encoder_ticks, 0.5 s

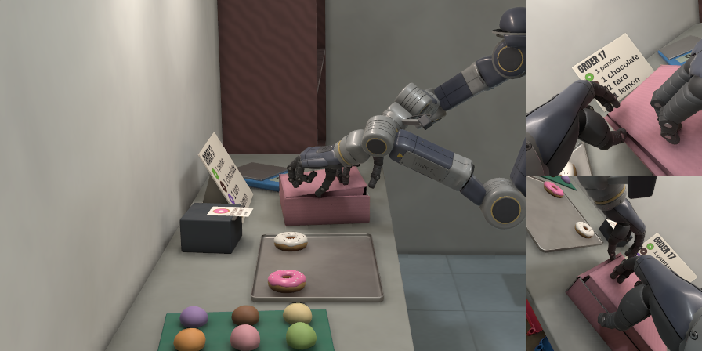R joints 37 58 -88 109 23 -65 49, 507 -24 85, 24 10 -97, 88 39 26, 63, tips 15 7 125, 24 85 125, 6 85 125, -10 40 66, -21 39 59. L joints -10 34 4 82 28 -64 -18, 626 28 90, 24 -35 -91, -84 40 -37, 38, tips 15 -22 124, 24 -75 126, 7 -76 125, -10 -41 66, -22 -39 60. Torso joints 522. Base. Camera 785 1883 618, -3 -97 -26, -100 4 -2
2472,2712,1052,3292,2309,1308,2604,63,15,7,125,24,85,125,6,85,125,-10,40,66,-21,39,59,1934,2435,2096,2982,2364,1325,1842,38,15,-22,124,24,-75,126,7,-76,125,-10,-41,66,-22,-39,60,522,0,0,2048

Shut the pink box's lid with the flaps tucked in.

2492,2679,1008,3278,2264,1345,2613,68,15,6,125,24,87,125,6,90,125,-10,40,66,-21,40,59,1935,2428,2097,2974,2366,1331,1837,60,15,0,124,24,-75,126,7,-76,125,-10,-41,65,-21,-39,59,522,0,0,2048
